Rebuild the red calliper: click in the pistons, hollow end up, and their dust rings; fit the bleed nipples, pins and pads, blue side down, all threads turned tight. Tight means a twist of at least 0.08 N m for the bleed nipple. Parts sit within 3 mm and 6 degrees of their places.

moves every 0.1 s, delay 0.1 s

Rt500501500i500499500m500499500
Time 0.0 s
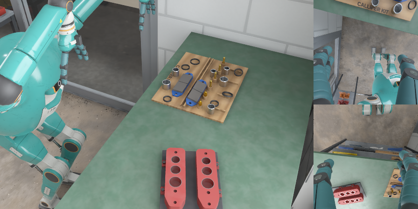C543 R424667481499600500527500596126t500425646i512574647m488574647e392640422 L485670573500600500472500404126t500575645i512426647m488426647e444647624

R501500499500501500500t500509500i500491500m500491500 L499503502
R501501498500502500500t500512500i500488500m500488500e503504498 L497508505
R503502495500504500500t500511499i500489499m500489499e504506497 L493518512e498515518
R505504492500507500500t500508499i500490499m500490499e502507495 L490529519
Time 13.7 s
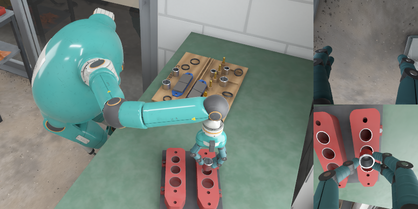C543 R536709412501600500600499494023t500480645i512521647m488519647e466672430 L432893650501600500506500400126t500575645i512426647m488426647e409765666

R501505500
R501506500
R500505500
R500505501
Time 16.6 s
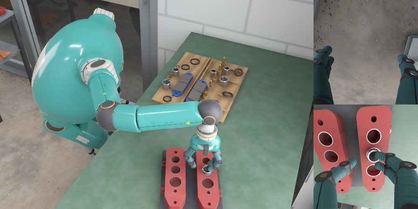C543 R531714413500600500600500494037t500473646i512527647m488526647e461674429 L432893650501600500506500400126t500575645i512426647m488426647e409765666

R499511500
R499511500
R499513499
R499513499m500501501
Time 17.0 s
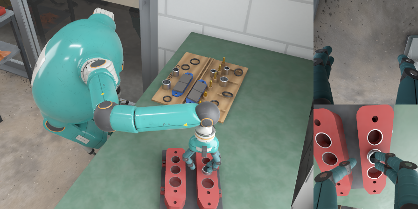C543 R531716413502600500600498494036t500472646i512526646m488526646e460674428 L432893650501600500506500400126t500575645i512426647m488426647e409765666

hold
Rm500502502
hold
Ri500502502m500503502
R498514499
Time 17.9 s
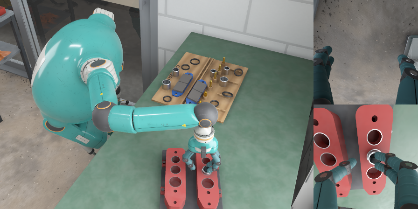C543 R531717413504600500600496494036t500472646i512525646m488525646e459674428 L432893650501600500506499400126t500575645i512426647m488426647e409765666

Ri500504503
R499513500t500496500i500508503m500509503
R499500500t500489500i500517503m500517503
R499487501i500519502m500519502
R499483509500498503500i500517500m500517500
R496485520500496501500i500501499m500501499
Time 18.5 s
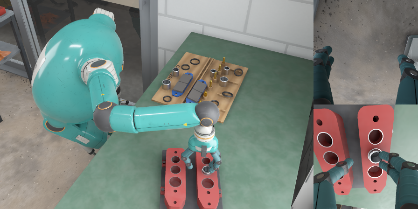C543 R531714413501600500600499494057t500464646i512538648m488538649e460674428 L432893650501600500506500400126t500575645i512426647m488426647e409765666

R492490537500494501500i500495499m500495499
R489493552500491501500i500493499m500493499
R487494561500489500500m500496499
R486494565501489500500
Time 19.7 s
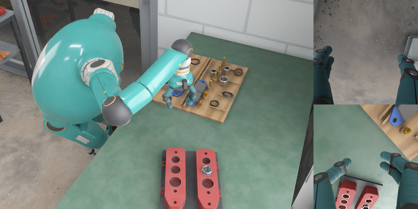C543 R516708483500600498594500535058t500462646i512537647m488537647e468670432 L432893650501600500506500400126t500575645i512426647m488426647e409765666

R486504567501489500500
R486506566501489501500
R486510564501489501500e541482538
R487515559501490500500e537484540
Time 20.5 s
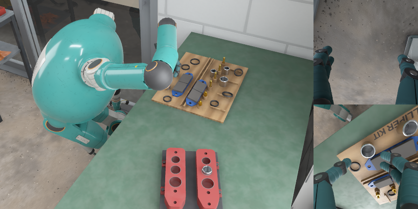C543 R506716531500600499580501560058t500462646i512537647m488537647e498657457 L432893650501600500506500400126t500575645i512426647m488426647e409765666

hold
hold
R501507500t500504500i500496500m500496500
R502514500t500505500i500495500m500495500
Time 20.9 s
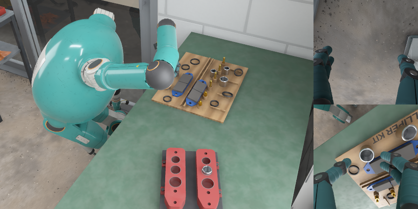C543 R506717532500600500580500560058t500462646i512537647m488537647e499658458 L432893650501600500506500400126t500575645i512426647m488426647e409765666

R501517500t500505500i500495500m500495500
R501515500t500505500i500495500m500495500
R500511500500500501500t500505500i500495500m500495500
R500507500t500506500i500495500m500495500
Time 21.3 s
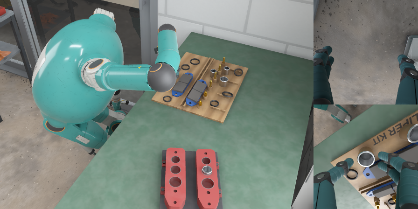C543 R506723532500600500580500560047t500467646i512532647m488532647e500660458 L432893650501600500506500400126t500575645i512426647m488426647e409765666

Rt500506500i500495500m500495500
Rt500506500i500495500m500495500
Rt500506500i500495500m500495500
Rt500501500i500495500m500495500
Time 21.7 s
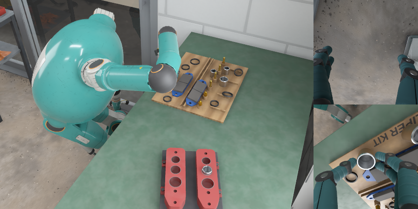C543 R506725532499600500580501560034t500474646i512526647m488526647e501661458 L432893650501600500506500400126t500575645i512426647m488426647e409765666

Ri500499500m500498500
Rt500508498i500495499m500496499
Rt500515495i500491497m500492497
Rt500519493i500487496m500488496
hold
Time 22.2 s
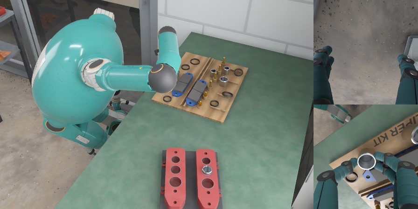C543 R506725532499600500580501560030t500476646i512524647m488523647e501661458 L432893650501600500506500400126t500575645i512426647m488426647e409765666

Ri500486496m500487496
R500499500
R500493500
R500485500
R501477495
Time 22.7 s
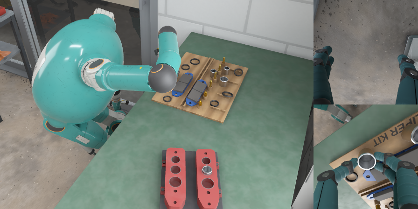C543 R506724532499600500580501560029t500477645i512524647m488523646e501661458 L432893650501600500506500400126t500575645i512426647m488426647e409765666

R503471487500502500500
R507468470500505500500e475496476
R511468454500507500500e465500467
R514477442500509500500
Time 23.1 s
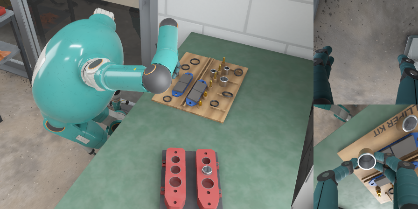C543 R508712526499600500582501557029t500477645i512524647m488523646e494658453 L432893650501600500506500400126t500575645i512426647m488426647e409765666

R515489436500510500500
R515495434499510500500
R515496434499510500500
R516497434499510499500
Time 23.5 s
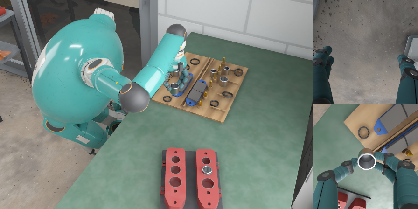C543 R514706499499600501589500545029t500477645i512524647m488523646e477665437 L432893650501600500506500400126t500575645i512426647m488426647e409765666

R516498433499510499500
R516499433499510500500
R516499434499510500500
R516500434499510500500
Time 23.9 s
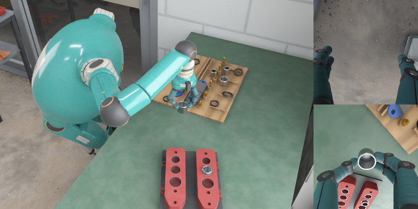C543 R520704471500600501595500531029t500477645i512524647m488523646e463671430 L432893650501600500506500400126t500575645i512426647m488426647e409765666

R516502434498510500500
R516503434498510500500
R516504434499510499500
R516504434499510499500
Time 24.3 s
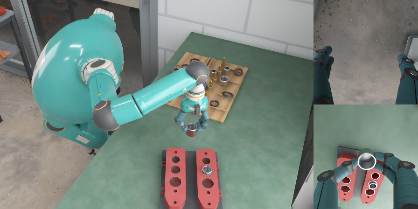C543 R526705443499600501599501517029t500477645i512524647m488523646e458673428 L432893650501600500506500400126t500575645i512426647m488426647e409765666

R516505434498510500500
R517505436498510500500
R516505441498509499500
R512504456499507499500e524496509
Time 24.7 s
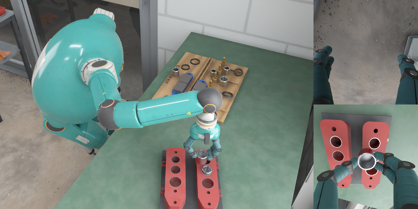C543 R532707414500600501600500502029t500477645i512524647m488523646e464673430 L432893650501600500506500400126t500575645i512426647m488426647e409765666

R508503472499504500500
R506500487498502500500
R503502496
R502507500
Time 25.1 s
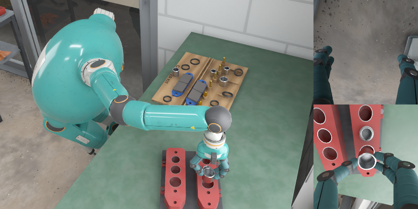C543 R535708401500600501600500494029t500477645i512524647m488523646e472672433 L432893650501600500506500400126t500575645i512426647m488426647e409765666

R501512500
R500509500
R500503501
hold
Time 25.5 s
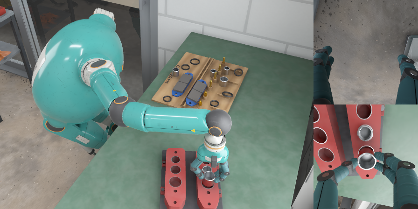C543 R536712401500600500600500494029t500477645i512524647m488523646e471672432 L432893650501600500506500400126t500575645i512426647m488426647e409765666

hold
R500500500
R500502499
R499504499
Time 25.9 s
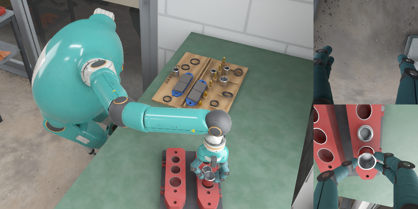C543 R536712401500600500600500494029t500477645i512524647m488523646e471672432 L432893650501600500506500400126t500575645i512426647m488426647e409765666

R499505500
R500506500500500499500
R500506500
R500505500
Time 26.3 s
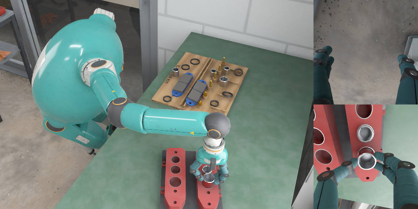C543 R535715400501600500600499494029t500477645i512524647m488523646e469673431 L432893650501600500506500400126t500575645i512426647m488426647e409765666

R500506500
R500507499
R500507499
R500505500
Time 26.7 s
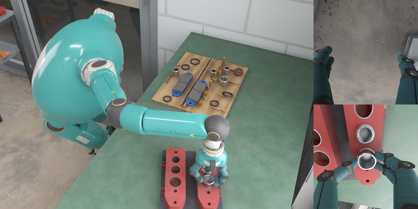C543 R536717401501600500600499494029t500477645i512524647m488523646e469673431 L432893650501600500506500400126t500575645i512426647m488426647e409765666

hold
hold
hold
R500500500500499500500t500509497i500493498m500494498
R500499500500498500500t500501500i500499500m500499500
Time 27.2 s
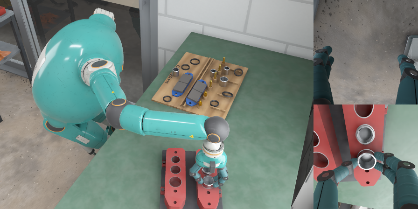C543 R535718401501600500600499494029t500477645i512524647m488523646e468674431 L432893650501600500506500400126t500575645i512426647m488426647e409765666

R500497500500499500500t500499500i500501500m500501500
R500494500500501500500t500497500i500503500m500502500
R499490500t500497500i500504500m500504500
R497488500500501501500t500495500i500505500m500505500
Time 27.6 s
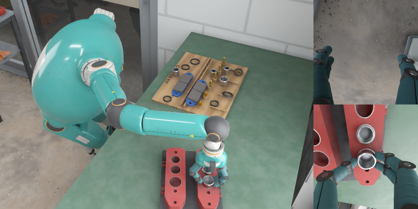C543 R535717401501600500600499495033t500475646i512526647m488525647e469674431 L432893650501600500506500400126t500575645i512426647m488426647e409765666

R491492501i500503500
R487497502m500502500
R488503501
R493507500t500499500
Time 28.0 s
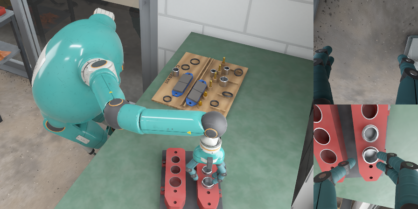C543 R532714401500600500600500494042t500470646i512530647m488529647e466673430 L432893650501600500506500400126t500575645i512426647m488426647e409765666

R497511500
R499513500
R499514500
R499516499i500499500
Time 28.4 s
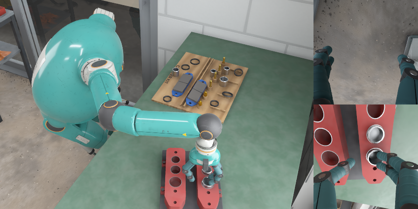C543 R531716401501600500600499494043t500469646i512530647m488529646e463674429 L432893650501600500506500400126t500575645i512426647m488426647e409765666

R499516500i500500501
hold
Rm500502502
Ri500501503m500503503
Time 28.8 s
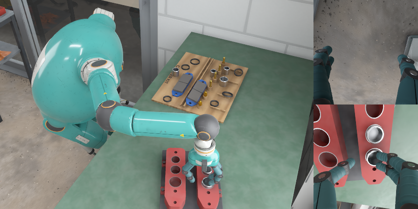C543 R531717401504600499600496493042t500469646i512529645m488528645e461674429 L432894650501600500506499400126t500575645i512426647m488426647e409765666

R498512500t500495500i500507503m500508503
R498500500t500492500i500511503m500513503
R500488503i500512503m500514503
R505483514i500510502m500512501
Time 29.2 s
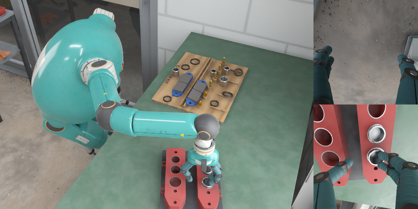C543 R530716401502600500600498494054t500464646i512535647m488536647e461674429 L432893650501600500506500400126t500575645i512426647m488426647e409765666

R508484529t500499500i500501499m500501499
R513489545i500497499m500496499
R517493557i500497499m500495499
R519495564501500500500
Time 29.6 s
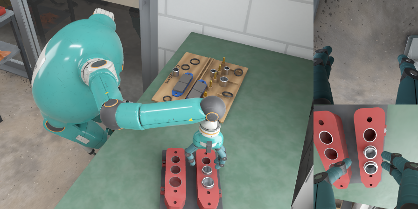C543 R535710416500600499600500494059t500462646i512538647m488539647e464673430 L432893650501600500506500400126t500575645i512426647m488426647e409765666

R518496565
R518496565
R519496565e524492512
R519498565e526490515
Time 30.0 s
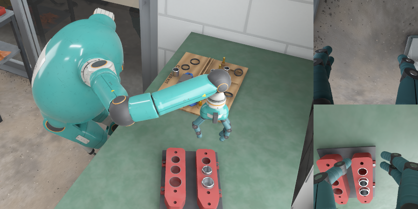C543 R543708444500600500600500494058t500462646i512538647m488537647e471672432 L432893650501600500506500400126t500575645i512426647m488426647e409765666

R518498565e529490518
R518499564
R518500564
R519502565
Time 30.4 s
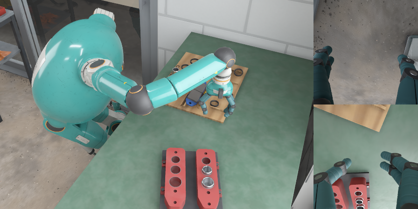C543 R551707471499600500600500494058t500462646i512538647m488537647e484668440 L432893650501600500506500400126t500575645i512426647m488426647e409765666

R519501565e534492532
R518502565e533492536
R518503564e532495539
R518505564e531497543
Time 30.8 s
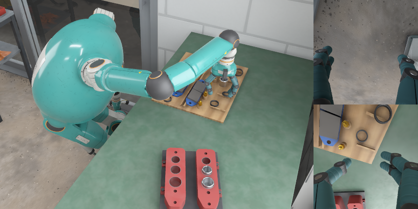C543 R559708499499600500600501494058t500462646i512538647m488537647e499665454 L432893650501600500506500400126t500575645i512426647m488426647e409765666

R518504564e529497547
R518504562500500499500e526499549
R516505558e522501549
R512509544e515504537
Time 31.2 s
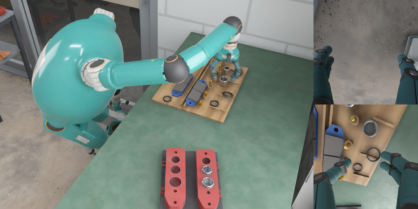C543 R567710526499600500600501494058t500462646i512538647m488537647e512664474 L432893650501600500506500400126t500575645i512426647m488426647e409765666

R508512527e509506522
R504508512e504504509
Re500501501
hold
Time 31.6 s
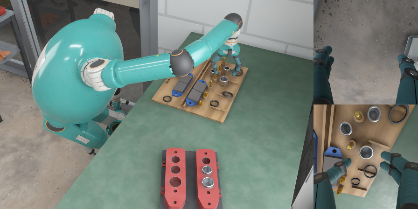C543 R570714537500600500600500494058t500462646i512538647m488537647e517665486 L432893650501600500506500400126t500575645i512426647m488426647e409765666

R500500499
hold
hold
R501510501500495500500t500505500i500495500m500495500
R501519502500490500500
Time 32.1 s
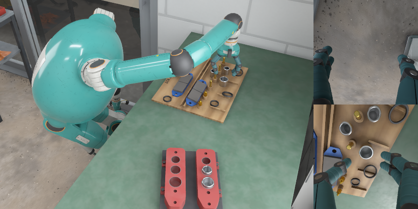C543 R570714536500600500600500495058t500462646i512538647m488537647e517665485 L432893650501600500506500400126t500575645i512426647m488426647e409765666

R501523501500488500500t500505500i500495500m500495500
R500520500500489500500t500505500i500494500m500495500
R500514500500493500500t500505500i500494500m500495500
R500509500t500505500i500494500m500495500
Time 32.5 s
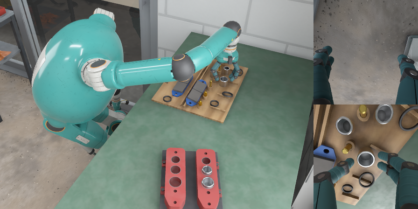C543 R570723537500600500599500511045t500469646i512531647m488531647e518670484 L432893650501600500506500400126t500575645i512426647m488426647e409765666

Rt500505500i500494500m500495500
Rt500506500i500494500m500495500
R500500500t500506500i500494500m500495500
Rt500500499i500498500m500495500
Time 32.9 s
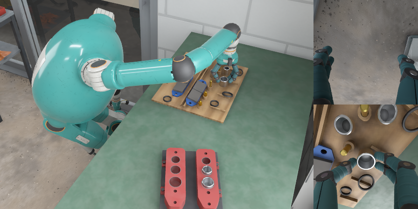C543 R570725537500600500599500512033t500474646i512525647m488525647e518671484 L432893650501600500506500400126t500575645i512426647m488426647e409765666

Rt500499499i500499499m500494500
Rt500506498i500495498m500497499
Rt500514497i500491497m500495498
Rt500516496i500490498m500494498
